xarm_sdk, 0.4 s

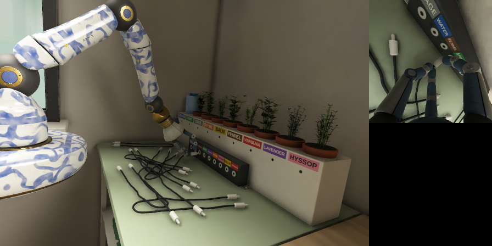R 622 100 44, 61 -8 -79, 26 -92 29, 16, tips 0 -3 148, 31 18 147, -6 8 149. Base. Camera 214 -677 321, 44 88 -17, 90 -43 8
arm.set_servo_cartesian([622.0, 99.9, 43.9, 159.8, -32.8, 27.0])
arm.set_gripper_position(98)
arm.move_thumb(0.0, -3.0, 148.5)
arm.move_index(30.7, 18.1, 146.8)
arm.move_middle(-6.4, 7.7, 149.2)
base.move(0.0, 0.0, 0.0)

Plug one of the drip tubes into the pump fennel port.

arm.set_servo_cartesian([626.8, 107.7, 43.4, 159.7, -32.7, 36.8])
arm.set_gripper_position(99)
arm.move_thumb(0.0, 9.2, 141.7)
arm.move_index(30.8, 18.2, 146.7)
arm.move_middle(4.2, -1.4, 143.6)
base.move(-0.1, -0.1, 0.0)
